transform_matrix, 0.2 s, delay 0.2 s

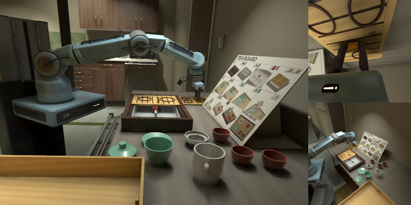R 626 466 850, 12 7 -99, -47 88 0, 35. Base. Camera 855 -548 1098, -42 86 -28, 89 45 3
matrix: -0.874 -0.471 0.118 0.626 -0.466 0.882 0.068 0.466 -0.136 0.004 -0.991 0.850; gripper: 0.035
base: 0.000 0.000 0.000

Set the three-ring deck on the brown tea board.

matrix: -0.874 -0.470 0.120 0.627 -0.465 0.883 0.069 0.466 -0.138 0.004 -0.990 0.844
